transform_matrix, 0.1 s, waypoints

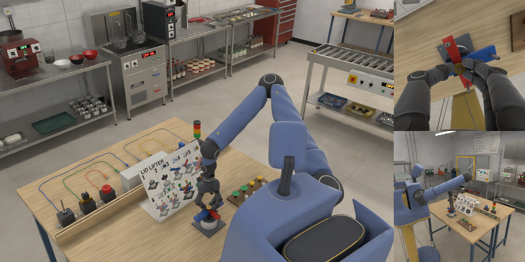R 533 -34 133, 1 -3 -100, -24 -97 2, 17, tips 0 -22 176, 15 16 177, -15 19 178. Base. Camera -509 672 1372, 72 -44 -53, -53 -85 -1
matrix: 0.972 -0.236 0.008 0.533 -0.235 -0.972 -0.025 -0.034 0.014 0.022 -1.000 0.133; gripper: 0.017; thumb: 0.000 -0.022 0.176; index: 0.015 0.016 0.177; middle: -0.015 0.019 0.178
base: 0.000 0.000 0.000

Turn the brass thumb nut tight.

matrix: 0.542 -0.840 -0.007 0.532 -0.840 -0.542 -0.018 -0.033 0.011 0.016 -1.000 0.134; gripper: 0.002; thumb: 0.000 0.003 0.165; index: 0.015 -0.002 0.170; middle: -0.015 -0.004 0.169
